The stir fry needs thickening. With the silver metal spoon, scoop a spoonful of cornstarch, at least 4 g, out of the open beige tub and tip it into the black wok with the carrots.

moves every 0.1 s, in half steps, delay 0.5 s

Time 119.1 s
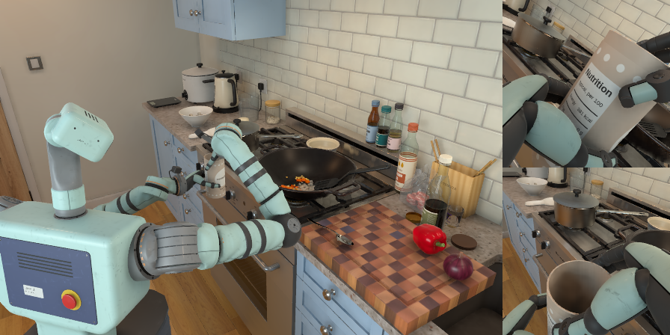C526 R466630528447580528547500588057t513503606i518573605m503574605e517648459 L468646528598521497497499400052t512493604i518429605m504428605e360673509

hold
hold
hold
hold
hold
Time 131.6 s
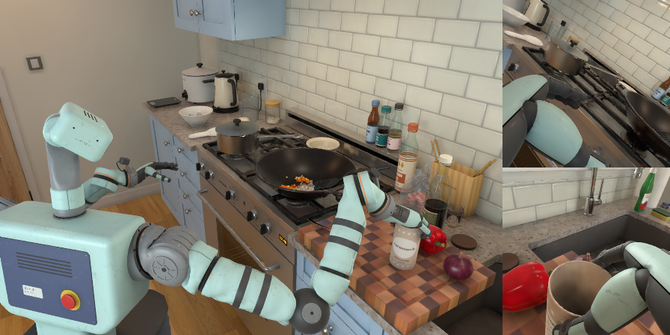C526 R595643450535580549581500442057t513503605i518571605m503572605e525656398 L431638528598521497497499400081t513510603i518411604m503411605e327672511

hold
hold
hold
hold
hold
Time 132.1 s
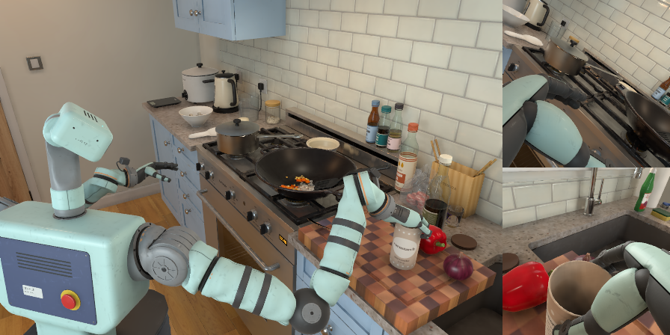C526 R595643450535580549581500442057t513503605i518571605m503572605e525656398 L431638528598521497497499400081t513510603i518411604m503411605e327672511

hold
hold
hold
Rt501515500m500496499
hold
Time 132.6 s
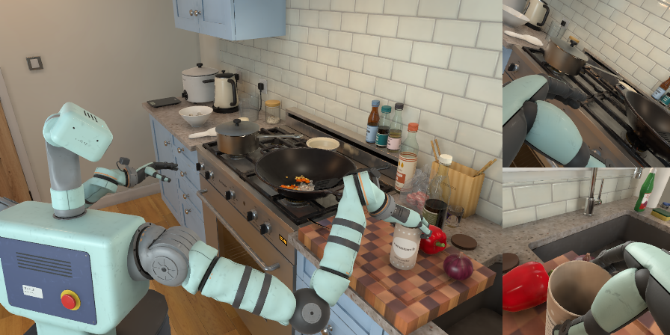C526 R595643450535580549581500442057t513503605i518571605m503572605e525656398 L431638528598521497497499400081t513510603i518411604m503411605e327672511

hold
hold
hold
hold
hold
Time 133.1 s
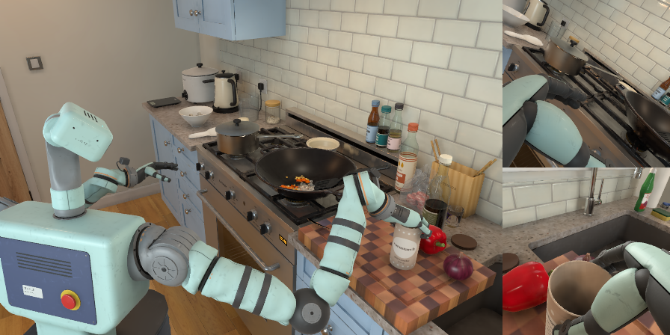C526 R595643450535580549581500442057t513503605i518571605m503572605e525656398 L431638528598521497497499400081t513510603i518411604m503411605e327672511

hold
hold
hold
hold
hold
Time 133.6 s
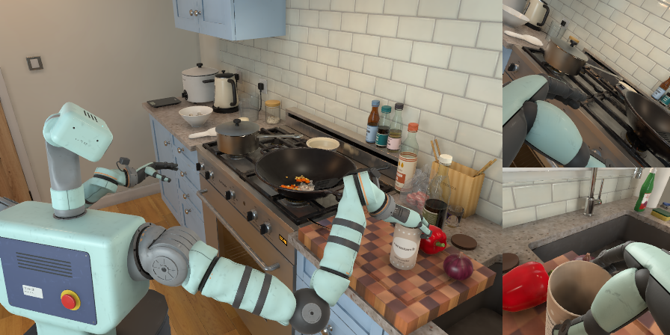C526 R595643450535580549581500442057t513503605i518571605m503572605e525656398 L431638528598521497497499400081t513510603i518411604m503411605e327672511

hold
hold
hold
hold
hold
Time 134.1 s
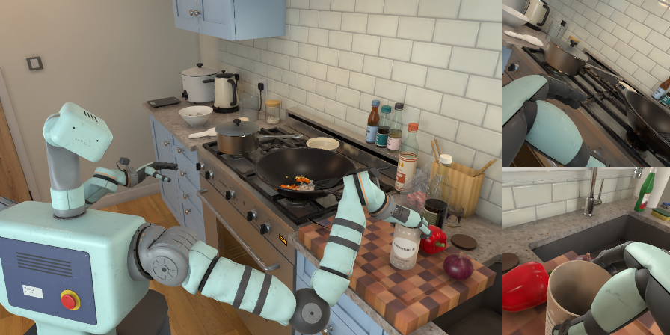C526 R595643450535580549581500442057t513503605i518571605m503572605e525656398 L431638528598521497497499400081t513510603i518411604m503411605e327672511

hold
hold
hold
hold
hold
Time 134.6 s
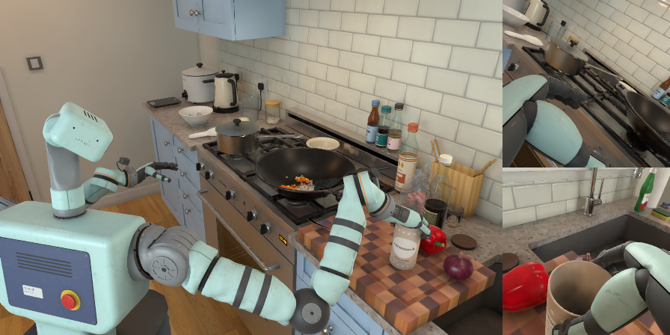C526 R595643450535580549581500442057t513503605i518571605m503572605e525656398 L431638528598521497497499400081t513510603i518411604m503411605e327672511

hold
hold
hold
hold
hold
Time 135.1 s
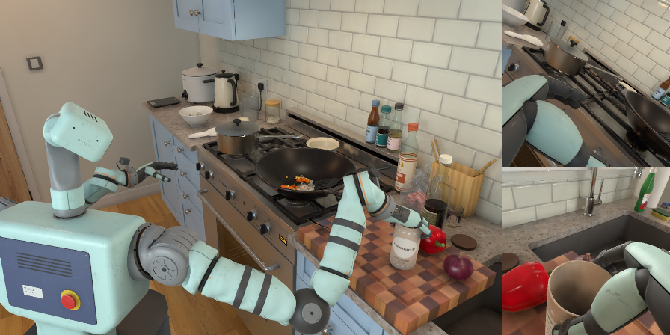C526 R595643450535580549581500442057t513503605i518571605m503572605e525656398 L431638528598521497497499400081t513510603i518411604m503411605e327672511

hold
hold
hold
hold
hold
